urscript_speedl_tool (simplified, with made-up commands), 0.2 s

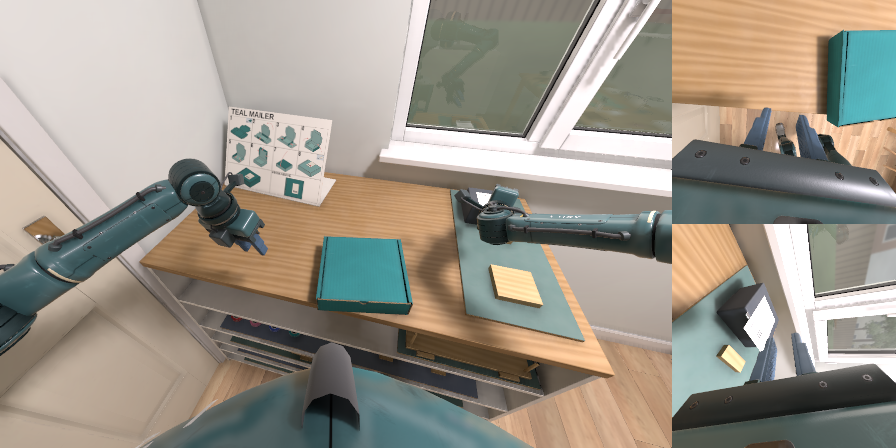R 438 403 527, 53 28 80, 14 -96 25, 22. L -188 419 370, 19 96 18, 93 -11 -35, 36. Base. Camera 1422, 0 68 73, 100 0 0

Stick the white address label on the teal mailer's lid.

right: speedl(in_tool([-0.039, 0.025, 0.057, -0.02, -0.11, 0.02]), a=5)
right: rq_move(203)
left: speedl(in_tool([0.000, 0.000, 0.000, 0.00, 0.00, 0.00]), a=5)
left: rq_move(171)
set_base([0.000, 0.000, 0.00])
